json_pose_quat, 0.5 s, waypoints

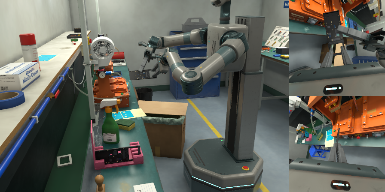R 604 -72 202, 47 57 -68, -1 -76 -64, 5. L 517 -44 190, 30 -73 -62, -1 -65 76, 32. Base. Camera 784 1659 632, -11 -94 -33, -99 13 -3
{"right": {"position": [0.604, -0.072, 0.202], "rotation": [0.332, -0.911, 0.086, -0.228], "gripper": 0.005}, "left": {"position": [0.517, -0.044, 0.190], "rotation": [0.415, 0.897, 0.061, 0.141], "gripper": 0.032}, "base": [0.000, 0.000, 0.000]}

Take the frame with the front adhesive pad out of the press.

{"right": {"position": [0.604, -0.072, 0.203], "rotation": [0.336, -0.910, 0.086, -0.229], "gripper": 0.000}, "left": {"rotation": [0.416, 0.896, 0.064, 0.140], "gripper": 0.042}}
